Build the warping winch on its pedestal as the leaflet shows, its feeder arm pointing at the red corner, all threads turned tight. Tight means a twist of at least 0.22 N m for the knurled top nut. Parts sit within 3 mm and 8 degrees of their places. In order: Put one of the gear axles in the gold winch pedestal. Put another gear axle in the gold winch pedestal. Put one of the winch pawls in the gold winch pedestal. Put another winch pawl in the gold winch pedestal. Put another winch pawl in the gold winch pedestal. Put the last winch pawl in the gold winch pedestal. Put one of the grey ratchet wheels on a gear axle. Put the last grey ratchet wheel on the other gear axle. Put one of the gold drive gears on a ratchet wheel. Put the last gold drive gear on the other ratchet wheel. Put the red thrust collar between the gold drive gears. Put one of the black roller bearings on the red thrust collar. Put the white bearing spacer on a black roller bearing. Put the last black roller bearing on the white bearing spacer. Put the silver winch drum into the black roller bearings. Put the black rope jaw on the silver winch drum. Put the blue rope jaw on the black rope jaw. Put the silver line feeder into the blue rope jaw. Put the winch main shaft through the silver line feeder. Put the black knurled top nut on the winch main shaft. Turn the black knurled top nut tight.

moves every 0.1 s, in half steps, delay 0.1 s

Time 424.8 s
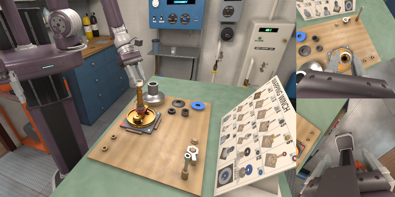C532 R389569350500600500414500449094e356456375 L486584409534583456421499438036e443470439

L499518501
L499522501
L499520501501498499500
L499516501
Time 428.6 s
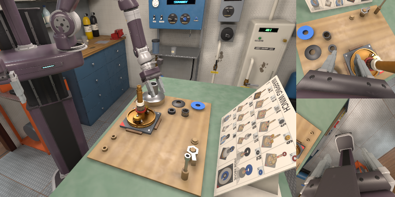C532 R390569350500600500414500449094e356456375 L510610424533583455420499440053e468496449

L603536486
L601536485
L596534485500500497500
L576532489
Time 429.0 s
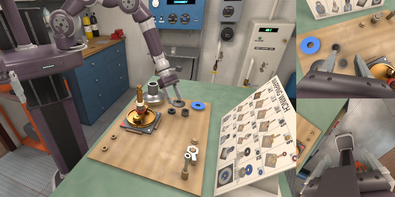C532 R390569350500600500414500449094e356456375 L532618421533583454419499441053e480508447

L546534494500500497500
L518526498
hold
L500498500
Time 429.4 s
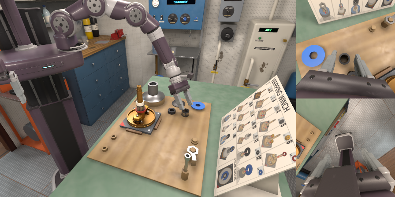C532 R390569350500600500414500449094e356456375 L543626419533582454419499441053e485520446

L500496500
hold
L497508500500500500500
L496524502
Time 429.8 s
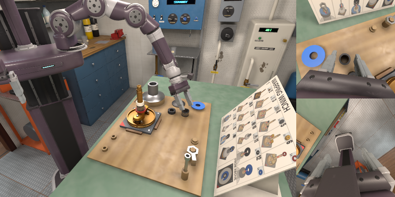C532 R389569350500600500414500449094e356456375 L543626419534582454419500441053e484520446

L494534500
L494532500
L497522500
L499510501
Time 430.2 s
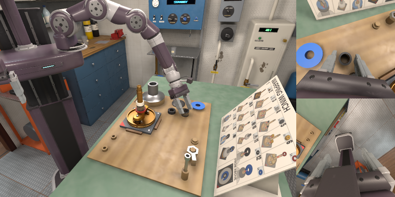C532 R390569350500600500414500449094e356456375 L543632419533582454419500441053e485526446

L497502500
hold
hold
hold
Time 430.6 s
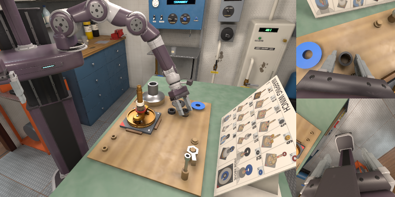C532 R389569350500600500414500449094e356456375 L543634419534582454419500441053e485528446

L496498502500500500460
L496498502500500500460
L497498500500500500460
L499496501500500500490
L497496500500500500490
